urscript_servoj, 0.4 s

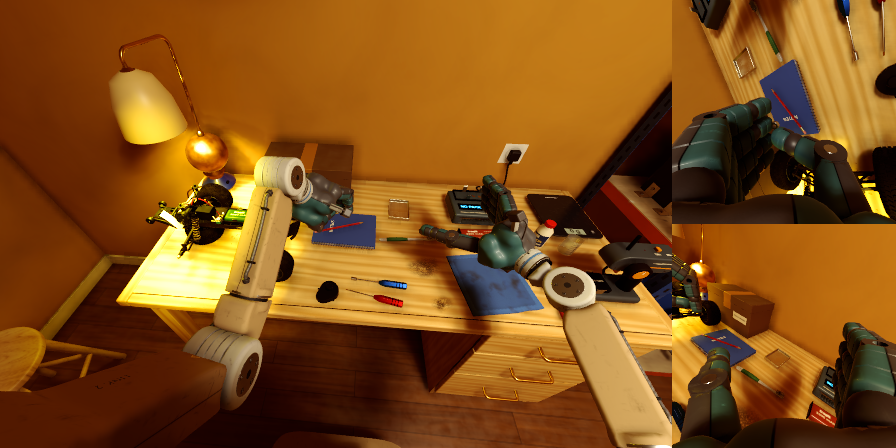R joints 2 28 101 80 -29 22, 627 -263 222, 87 48 -13, 49 -83 27, 156, tips 0 -96 181, 43 93 184, 14 93 184, -14 93 184, -43 93 184. L joints 30 -5 95 9 -89 -14, 649 69 176, 51 -28 -81, -73 36 -58, 0, tips 0 -4 171, 43 -28 185, 14 -28 185, -14 -28 185, -43 -28 185. Torso joints 544. Camera 103 4 695, 70 6 -71, 8 -100 0
servoj([0.0420, 0.4811, 1.7571, 1.3999, -0.5117, 0.3904]) # right
rq_move(0) # right
set_thumb([0.000, -0.096, 0.181]) # right
set_index([0.043, 0.093, 0.184]) # right
set_middle([0.014, 0.093, 0.184]) # right
set_ring([-0.014, 0.093, 0.184]) # right
set_little([-0.043, 0.093, 0.184]) # right
servoj([0.5267, -0.0818, 1.6599, 0.1532, -1.5505, -0.2470]) # left
rq_move(255) # left
set_thumb([0.000, -0.004, 0.171]) # left
set_index([0.043, -0.028, 0.185]) # left
set_middle([0.014, -0.028, 0.185]) # left
set_ring([-0.014, -0.028, 0.185]) # left
set_little([-0.043, -0.028, 0.185]) # left
set_torso([0.544])

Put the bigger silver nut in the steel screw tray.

servoj([0.0413, 0.4815, 1.7581, 1.4021, -0.5121, 0.3888]) # right
servoj([0.6759, -0.0944, 1.2822, 0.1877, -1.2566, -0.2916]) # left
set_thumb([0.000, -0.007, 0.169]) # left
set_index([0.043, -0.027, 0.184]) # left
set_middle([0.014, -0.027, 0.184]) # left
set_ring([-0.014, -0.027, 0.185]) # left
set_little([-0.043, -0.027, 0.185]) # left
